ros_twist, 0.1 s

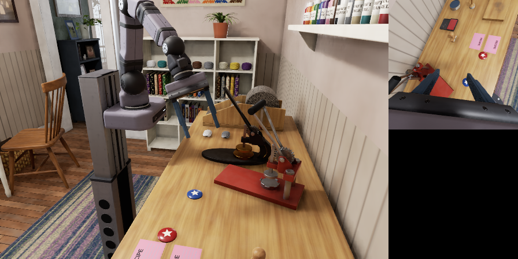R 407 -287 258, 40 -32 -86, -91 -24 -33, 86. Camera 534 -1024 559, -19 91 -37, 98 20 0

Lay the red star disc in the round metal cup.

twist: {linear: {x: -0.027, y: -0.178, z: -0.157}, angular: {x: -0.32, y: 0.19, z: 0.33}}
gripper: {position: 0.086}
